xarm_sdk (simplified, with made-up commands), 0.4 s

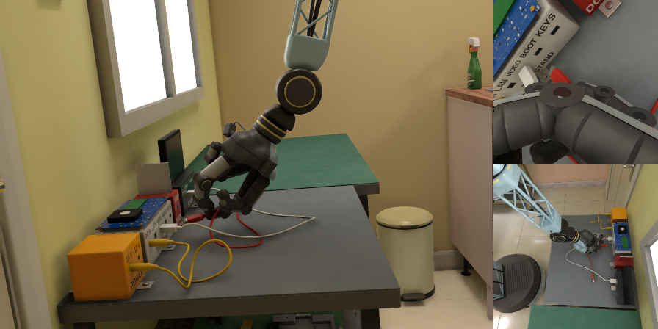R 863 -174 852, 64 -16 -75, -74 -42 -53, 0, tips 0 -13 162, 30 -54 60, 0 6 174, -30 -25 119. Camera 1006 782 1126, -22 -96 -20, -97 24 -10
arm.set_servo_cartesian([863.1, -173.8, 852.0, -144.8, -22.5, -75.8])
arm.set_gripper_position(0)
arm.move_thumb(0.0, -12.6, 162.4)
arm.move_index(30.3, -53.9, 60.4)
arm.move_middle(0.0, 5.9, 174.0)
arm.move_ring(-30.3, -25.3, 119.1)

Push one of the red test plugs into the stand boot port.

arm.set_servo_cartesian([832.7, -178.4, 856.3, -160.8, -31.0, -67.5])
arm.move_thumb(0.0, -0.8, 157.4)
arm.move_index(30.3, -52.7, 60.3)
arm.move_middle(0.0, -5.3, 167.8)
arm.move_ring(-30.3, -25.5, 119.1)
